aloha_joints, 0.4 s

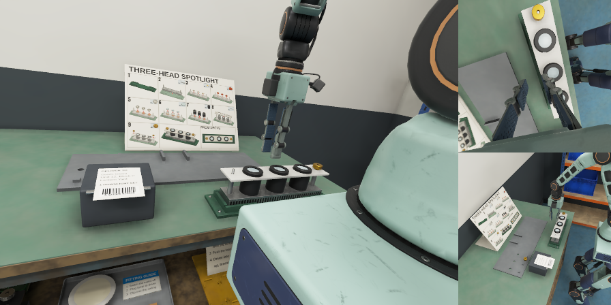R joints -1 20 -18 123 9 38 70, 408 -105 129, 0 -1 -100, -100 5 0, 34. Torso joints 362. Base. Camera -36 254 291, 83 -45 -33, -42 -90 15
[-0.010, 0.352, -0.308, 2.146, 0.150, 0.663, 1.226, 0.25, 0.362, 0.000, 0.000, 0.000]

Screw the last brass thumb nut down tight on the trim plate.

[-0.033, 0.384, -0.086, 2.074, 0.044, 0.688, 0.710, 0.25, 0.362, 0.000, 0.000, 0.000]
